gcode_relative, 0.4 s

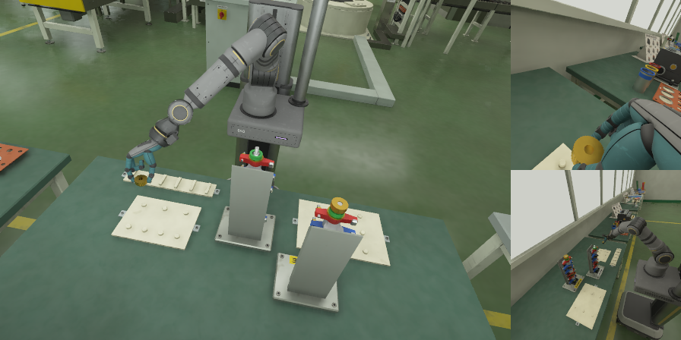R 561 -249 166, 46 10 -88, 24 -97 2, 18, tips 13 17 104, 12 58 105, 6 38 53. Base. Camera 1061 101 721, -75 -6 -66, -17 98 10

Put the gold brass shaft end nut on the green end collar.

G91 G1 X-9.2 Y79.1 Z58.1 A0.0 B0.1 C-0.6 S2.7
M100 (thumb) 0.0 -0.2 0.4
M100 (index) 0.5 -1.0 -0.5
